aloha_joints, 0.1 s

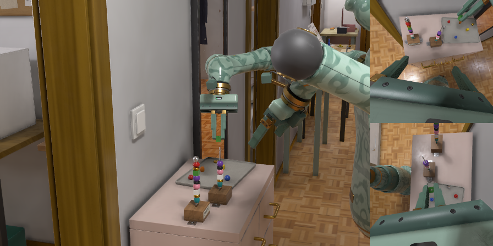R joints 103 46 -95 95 -90 82 -73, 518 -152 167, -3 47 -88, 100 7 1, 13. L joints 129 30 -104 142 -130 77 -114, 375 40 223, 48 -30 -83, -53 -85 0, 110. Torso joints 302. Camera 362 1358 617, 16 -95 -26, -99 -16 -2
[2.258, 0.531, -1.815, 2.483, -2.263, 1.349, -1.992, 1.00, 1.805, 0.800, -1.654, 1.652, -1.564, 1.430, -1.279, 0.12, 0.302]

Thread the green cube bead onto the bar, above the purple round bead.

[2.257, 0.532, -1.816, 2.483, -2.264, 1.348, -1.992, 1.00, 1.838, 0.744, -1.622, 1.732, -1.618, 1.375, -0.960, 0.08, 0.302]
